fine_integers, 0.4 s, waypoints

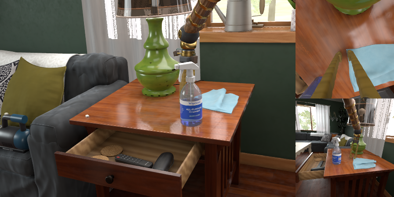R 759 742 656, -9 3 -100, 92 -37 -9, 26. Camera -645 274 1188, 85 41 -33, 41 -91 -7
75862,74202,65572,-25360,-17177,839,2644

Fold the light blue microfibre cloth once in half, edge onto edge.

70862,75148,65227,-23288,-19936,1036,2600
